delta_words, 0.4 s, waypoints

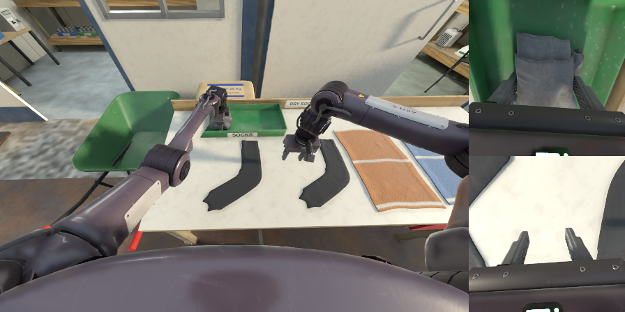R 235 522 364, 0 100 9, -100 0 3, 55. L -70 563 625, 0 94 34, 1 -34 94, 80. Base. Head 0 54. Camera 1420, 0 82 58, 100 0 0

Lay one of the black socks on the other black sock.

R up 5 L up 89 near 44 tipaway 4 B500500500
